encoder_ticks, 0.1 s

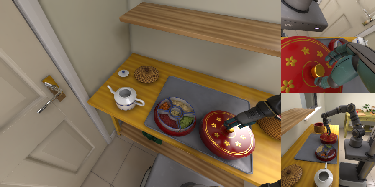R joints 56 30 45 94 7 90 -132, 392 -68 925, -1 0 -100, -50 87 0, 43, tips 12 12 105, 18 67 105, 3 67 105. Torso joints 473. Base. Camera 7 192 1439, 56 28 -78, 45 -89 0
2687,2385,2559,3115,2126,3073,547,43,12,12,105,18,67,105,3,67,105,473,0,0,2048

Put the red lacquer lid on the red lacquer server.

2687,2386,2558,3119,2125,3068,546,43,13,12,105,17,67,105,3,67,105,473,0,0,2048
